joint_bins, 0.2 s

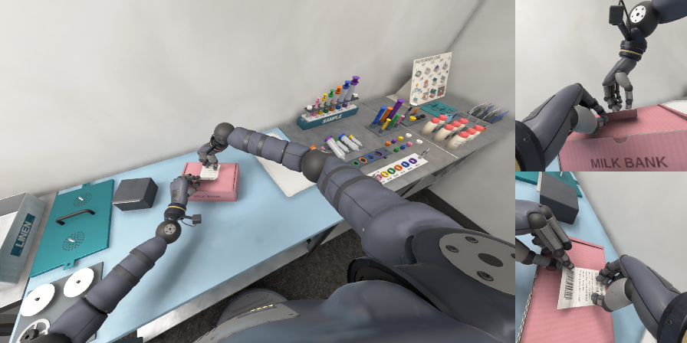R joints 64 14 -69 64 59 -55 4, 658 0 958, -2 -2 -100, 74 67 -3, 25, tips 15 27 125, 21 67 126, 4 67 125, -12 67 122, -28 69 109. L joints 22 31 -54 91 -83 -26 142, 602 62 962, 68 -54 -49, -62 -7 -78, 0, tips 15 -40 124, 17 -51 125, 7 -45 64, -10 -43 56, -22 -42 51. Torso joints 799. Base. Head -19 50. Camera 123 -25 1507, 61 -21 -76, -33 -94 0

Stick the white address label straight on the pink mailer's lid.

126 126 128 124 127 131 126 68 128 128 128 128 128 128 128 128 128 128 128 128 128 128 128 128 128 128 128 128 128 129 2 128 128 128 128 128 128 128 128 128 128 128 128 128 128 128 128 128 128 128 128 128
